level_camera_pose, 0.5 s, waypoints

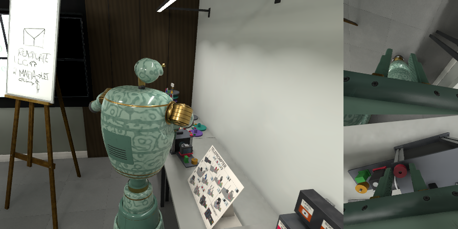R 46 765 1565, 0 100 -1, -31 1 95, 34. L -488 735 1765, 0 100 0, 97 0 24, 35. Base. Camera 919, 1 35 94, 100 -4 0
R512691641500600499469501595034 L378684691500600500597500524035 B500500500

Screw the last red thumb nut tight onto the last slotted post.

R511682639500600500468500595034
